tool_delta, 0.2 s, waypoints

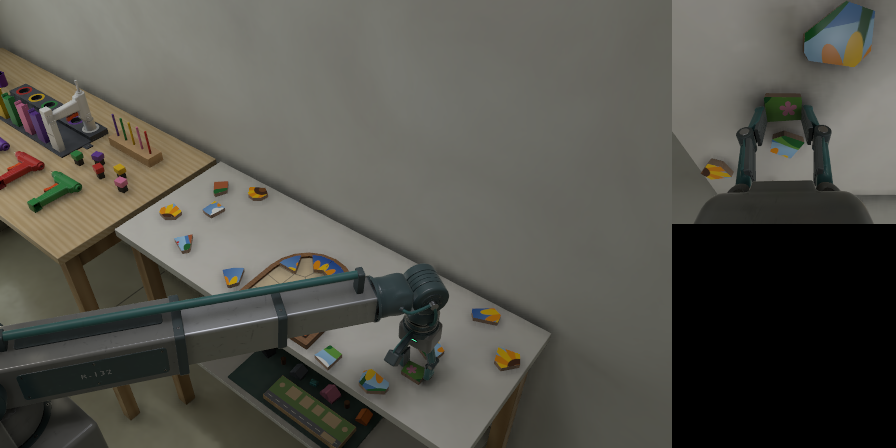R 143 1095 802, 0 100 0, -80 0 60, 44. Base. Camera 1116, -1 66 75, 100 2 0

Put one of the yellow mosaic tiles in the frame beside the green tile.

R500500492500500500495
